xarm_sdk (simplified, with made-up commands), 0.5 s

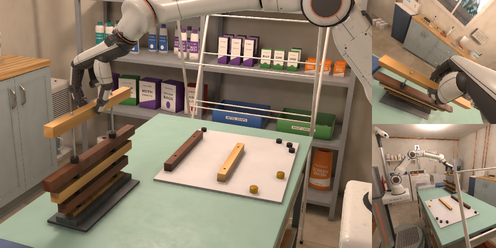R 840 57 289, 4 0 -100, 99 -10 4, 20, tips 21 49 176, 33 89 177, 9 91 177, -15 61 79, -31 60 72. Base. Camera 221 1047 664, 32 -88 -34, -94 -35 2
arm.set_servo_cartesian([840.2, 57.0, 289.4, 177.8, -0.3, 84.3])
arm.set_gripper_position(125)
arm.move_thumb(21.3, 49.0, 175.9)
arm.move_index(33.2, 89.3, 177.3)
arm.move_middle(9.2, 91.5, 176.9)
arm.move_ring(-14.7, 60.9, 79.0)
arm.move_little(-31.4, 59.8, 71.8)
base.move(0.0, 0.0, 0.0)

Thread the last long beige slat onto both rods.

arm.set_servo_cartesian([840.8, 56.9, 220.7, 178.4, -0.5, 84.3])
arm.set_gripper_position(34)
arm.move_thumb(23.7, 75.8, 166.5)
arm.move_index(31.3, 74.4, 172.4)
arm.move_middle(7.9, 78.5, 171.7)
arm.move_ring(-14.2, 60.7, 79.4)
arm.move_little(-30.7, 59.7, 71.9)
base.move(0.0, 0.1, 0.0)
